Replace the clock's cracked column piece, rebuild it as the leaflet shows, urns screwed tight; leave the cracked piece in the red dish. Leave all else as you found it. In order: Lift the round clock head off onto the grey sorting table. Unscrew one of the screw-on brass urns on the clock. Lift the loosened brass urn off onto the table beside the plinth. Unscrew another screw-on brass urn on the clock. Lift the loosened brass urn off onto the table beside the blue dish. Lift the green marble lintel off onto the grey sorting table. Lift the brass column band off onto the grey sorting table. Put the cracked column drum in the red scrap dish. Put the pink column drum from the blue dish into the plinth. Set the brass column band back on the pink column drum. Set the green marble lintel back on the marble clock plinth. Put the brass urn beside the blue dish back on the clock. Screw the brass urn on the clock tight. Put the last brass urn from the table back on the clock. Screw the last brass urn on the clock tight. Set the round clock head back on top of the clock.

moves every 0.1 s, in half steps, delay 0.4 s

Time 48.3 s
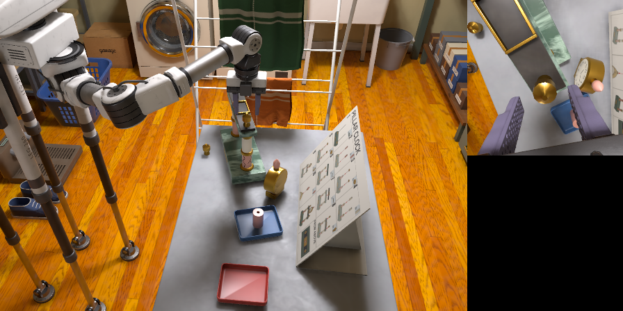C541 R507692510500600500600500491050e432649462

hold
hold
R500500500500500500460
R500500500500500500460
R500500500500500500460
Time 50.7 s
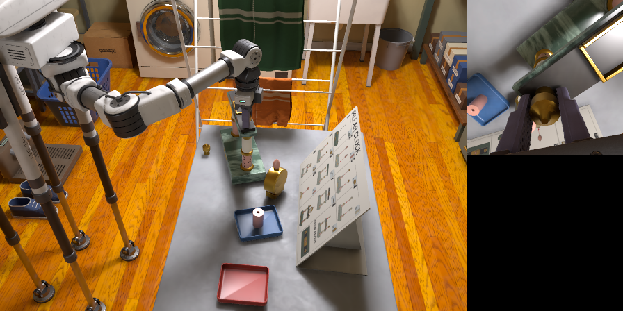C541 R507698510500600500508500600027e432654461

hold
hold
hold
R500500497500500500500
R500500500
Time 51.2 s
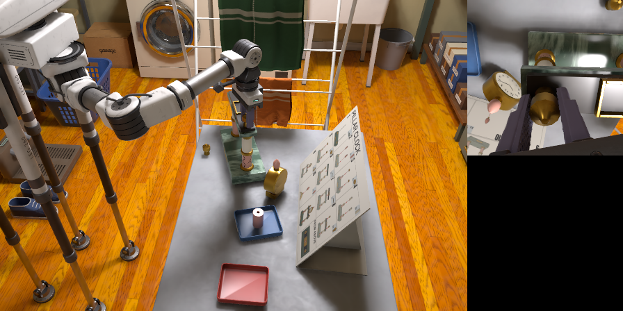C541 R507698510500600500458500591027e432656461

hold
hold
hold
R500500500500542500500
R500500500500586500500
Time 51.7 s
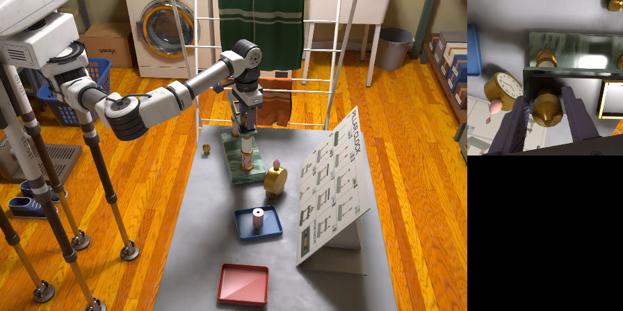C541 R507698509500600500458500591037e432656461

R500500500500602500500
R502500501500602500500
R500500500500602500500
R500500500500602500500
R500498500500602500500
R500498500500602500500
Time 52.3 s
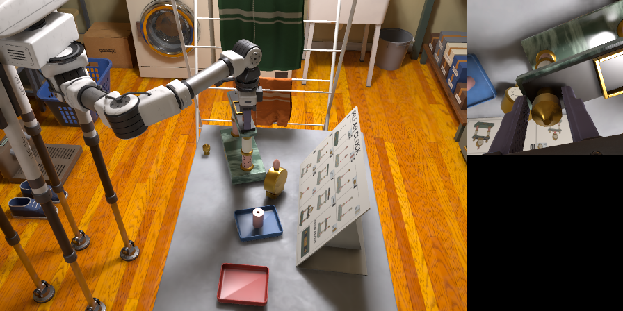C541 R507698509500600500515500599037e432653461

R500500500500604500500
R500500500500604497500
R502500501500602497500
R499500502500602500500
R500500500500602500500
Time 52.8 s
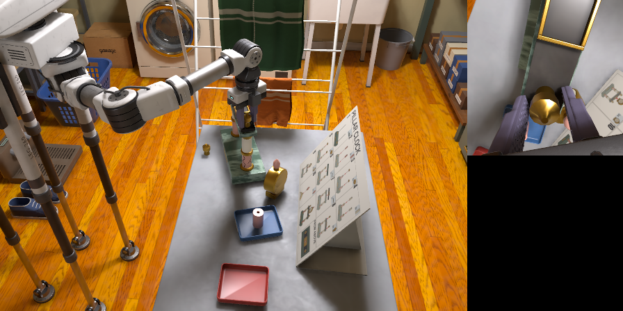C541 R507698509499600500589501545037e431649461

R500500500501602498500
R500500500501602498500
R500500500500602500500
R502500501500602500500
R500500503500602500500
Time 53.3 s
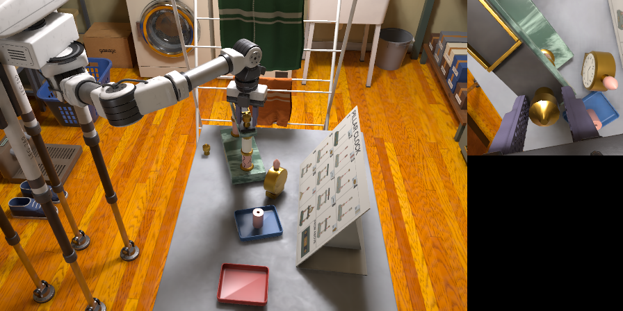C541 R507698509500600499588500453037e430645462

R500498500501602498500
R498500499501604498500e498496499
R500500500500604500500
R502500501500596500500e500494503
R500500500500560500500
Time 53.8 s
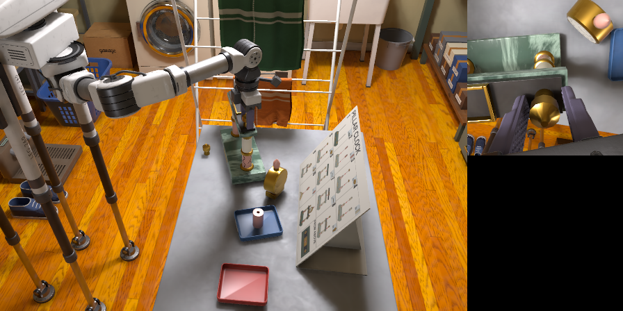C541 R507698510500600499514499401037e429639463

hold
R500500500
R500500500500500500463
hold
R500500500
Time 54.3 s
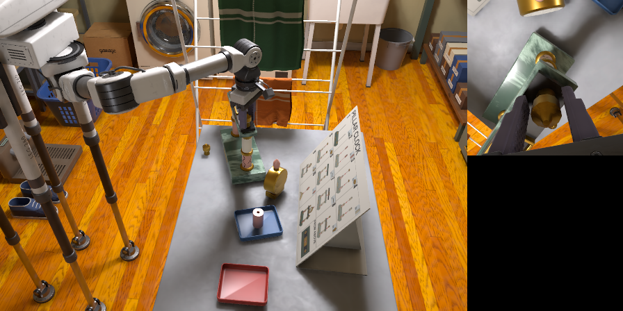C541 R507698509500600500443500418037e429638463

hold
hold
hold
R500500500500492500500
R500500500500458500500
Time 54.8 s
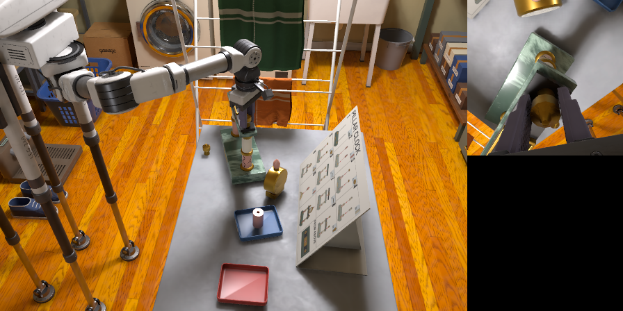C541 R507698509500600500442500418028e429638463

R500500500500420500500
R500500500500400500500
R500500500500398500500
R500500500499398502500
R501500498499398502500
